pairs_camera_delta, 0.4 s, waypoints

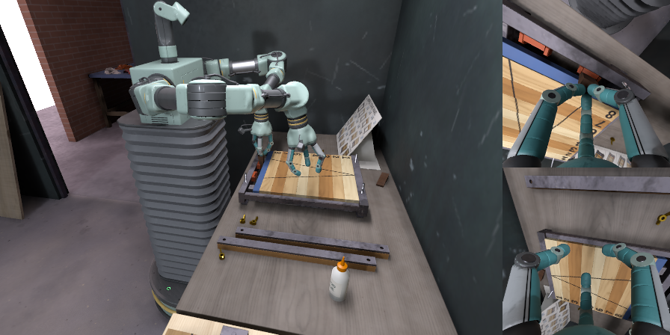R 186 1 919, 27 87 41, -74 -9 66, 56, tips 0 -37 147, 31 18 146, -32 18 146. L 48 -67 1240, 4 88 47, -73 -30 61, 5, tips 0 11 146, 9 -5 146, -10 -5 146. Base. Camera 663, -3 -88 -48

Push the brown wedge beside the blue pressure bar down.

R: position x=+1 y=+0 z=+0 grip=+1 thumb thumb_x=+0 thumb_y=-1 thumb_z=+0 index index_x=+0 index_y=+0 index_z=+0 middle middle_x=+0 middle_y=+0 middle_z=+0 | L: position x=+0 y=+2 z=+2 rotation rx=+0.0 ry=+0.0 rz=+0.1 grip=+17 thumb thumb_x=+0 thumb_y=+7 thumb_z=+3 index index_x=+6 index_y=-6 index_z=+3 middle middle_x=-7 middle_y=-7 middle_z=+4 | base forward=+0 left=+0 turn_left=+0.0
